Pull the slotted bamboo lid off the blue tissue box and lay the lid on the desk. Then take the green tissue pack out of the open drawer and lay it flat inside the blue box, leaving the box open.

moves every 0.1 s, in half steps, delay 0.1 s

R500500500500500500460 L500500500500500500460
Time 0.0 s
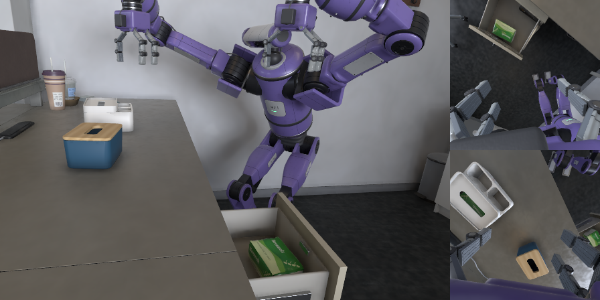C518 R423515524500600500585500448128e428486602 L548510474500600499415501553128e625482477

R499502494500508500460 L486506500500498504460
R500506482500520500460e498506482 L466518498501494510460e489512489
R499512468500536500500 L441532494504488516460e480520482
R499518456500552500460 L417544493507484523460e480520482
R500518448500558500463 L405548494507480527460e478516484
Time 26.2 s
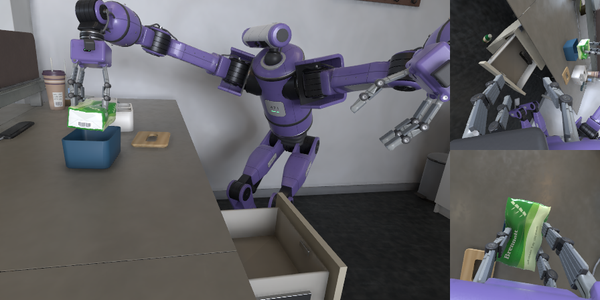C518 R411541464503597474401500488059e435496559 L579529399437577515427436524081e629506470

R500500500500500500508
hold
R500506498
R502522496
R502538496
R500550498
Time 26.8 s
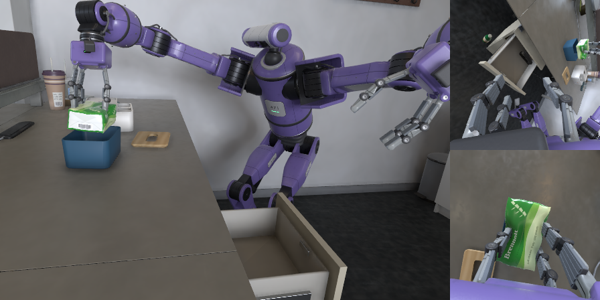C518 R411543464503597474401500488059e435497559 L579529399437576515427436524081e629506470

R498552500
R500554502
R500550500
R500546500
R500538502e496506500
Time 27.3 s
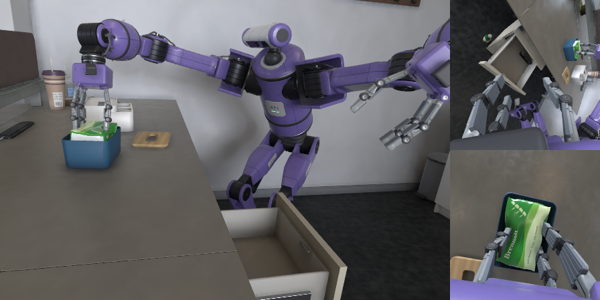C518 R411557463503597474401500488059e432503560 L579529399437577515427436524081e629506470

R500528500e498504500
R500518500500500500517
hold
R500500500
hold
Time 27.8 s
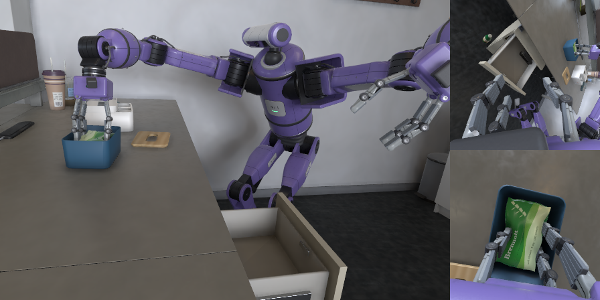C518 R411564463503597475401500488059e431505560 L579529399437577515427436524081e629506470

hold
hold
hold
hold
hold
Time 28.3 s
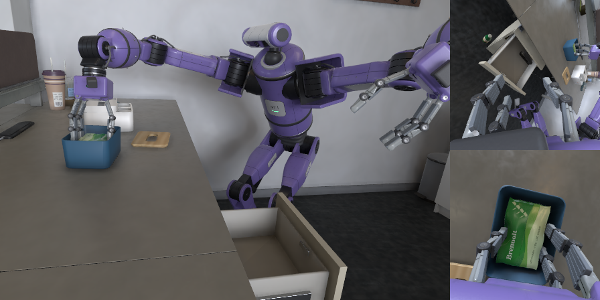C518 R411564463503597475401500488076e431505561 L579529399437577515427436524081e629506470

hold
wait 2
R500490500
R500476500
R500460500
R502446500
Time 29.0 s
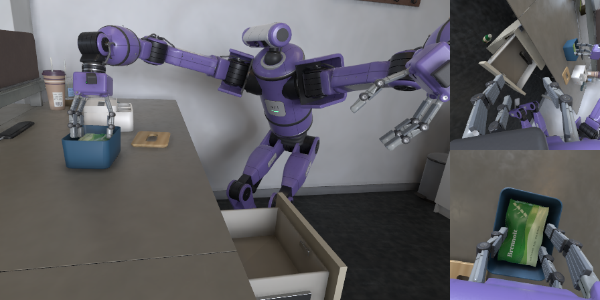C518 R411561464503597475401500488076e432504560 L579529399437577515427436524081e629506470

R507426505
R511410511
R518406518
R524416521
R520440516
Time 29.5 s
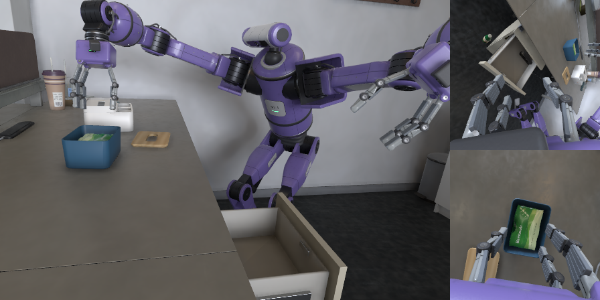C518 R414538466503597474401500488076e433496562 L579529399437576515427436524081e629506470

R511464511
R505486506
R502496502
hold
hold
